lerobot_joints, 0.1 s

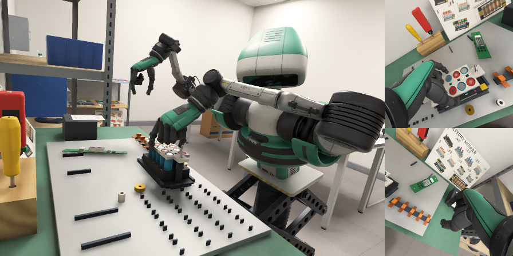R joints 128 76 -70 116 89 -95 38, 485 -300 205, 0 0 -100, 100 2 0, 25, tips 15 18 125, 16 74 126, 6 44 74, -10 40 66, -21 39 59. L joints 127 37 -90 118 74 -79 89, 510 1 91, -1 -20 -98, -100 -1 2, 53, tips 16 -1 125, 15 -93 125, 6 -43 70, -10 -41 60, -22 -40 55. Torso joints 120. Base. Camera 821 587 313, -54 -81 -24, -84 52 13
{"right_j1.pos": 127.9, "right_j2.pos": 76.3, "right_j3.pos": -69.9, "right_j4.pos": 116.1, "right_j5.pos": 88.8, "right_j6.pos": -95.1, "right_j7.pos": 38.0, "right_grip.pos": 27, "right_thumb_x.pos": 15.2, "right_thumb_y.pos": 18.3, "right_thumb_z.pos": 124.7, "right_index_x.pos": 15.5, "right_index_y.pos": 73.7, "right_index_z.pos": 125.9, "right_middle_x.pos": 6.0, "right_middle_y.pos": 43.9, "right_middle_z.pos": 74.3, "right_ring_x.pos": -9.7, "right_ring_y.pos": 40.1, "right_ring_z.pos": 66.5, "right_little_x.pos": -21.2, "right_little_y.pos": 38.9, "right_little_z.pos": 59.4, "left_j1.pos": 127.0, "left_j2.pos": 36.7, "left_j3.pos": -90.1, "left_j4.pos": 117.7, "left_j5.pos": 74.3, "left_j6.pos": -78.8, "left_j7.pos": 88.8, "left_grip.pos": 55, "left_thumb_x.pos": 15.6, "left_thumb_y.pos": -0.6, "left_thumb_z.pos": 124.5, "left_index_x.pos": 15.3, "left_index_y.pos": -93.4, "left_index_z.pos": 125.4, "left_middle_x.pos": 6.3, "left_middle_y.pos": -42.9, "left_middle_z.pos": 70.5, "left_ring_x.pos": -9.7, "left_ring_y.pos": -40.8, "left_ring_z.pos": 60.2, "left_little_x.pos": -21.9, "left_little_y.pos": -39.8, "left_little_z.pos": 54.8, "t1.pos": 119.8, "forward.pos": 0.0, "left.pos": 0.0, "turn_left.pos": 0.0}

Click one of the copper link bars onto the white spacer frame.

{"right_j1.pos": 124.4, "right_j2.pos": 80.1, "right_j3.pos": -70.9, "right_j4.pos": 120.4, "right_j5.pos": 87.4, "right_j6.pos": -90.7, "right_j7.pos": 38.6, "right_grip.pos": 18, "right_thumb_x.pos": 15.2, "right_thumb_y.pos": 22.4, "right_thumb_z.pos": 124.2, "right_index_x.pos": 15.4, "right_index_y.pos": 69.0, "right_index_z.pos": 125.9, "right_middle_x.pos": 6.0, "right_middle_y.pos": 43.9, "right_middle_z.pos": 74.3, "right_ring_x.pos": -9.6, "right_ring_y.pos": 40.3, "right_ring_z.pos": 66.6, "right_little_x.pos": -21.6, "right_little_y.pos": 38.6, "right_little_z.pos": 59.3, "left_j1.pos": 128.0, "left_j2.pos": 38.0, "left_j3.pos": -89.1, "left_j4.pos": 117.9, "left_j5.pos": 75.7, "left_j6.pos": -79.7, "left_j7.pos": 86.6, "left_grip.pos": 56, "left_thumb_x.pos": 15.7, "left_thumb_y.pos": -1.1, "left_thumb_z.pos": 124.5, "left_index_x.pos": 15.4, "left_index_y.pos": -93.9, "left_index_z.pos": 125.3, "left_middle_x.pos": 6.3, "left_middle_y.pos": -43.0, "left_middle_z.pos": 73.5, "left_ring_x.pos": -9.7, "left_ring_y.pos": -40.7, "left_ring_z.pos": 64.7, "left_little_x.pos": -21.0, "left_little_y.pos": -38.8, "left_little_z.pos": 58.3, "t1.pos": 119.8, "forward.pos": 0.0, "left.pos": 0.0, "turn_left.pos": 0.0}
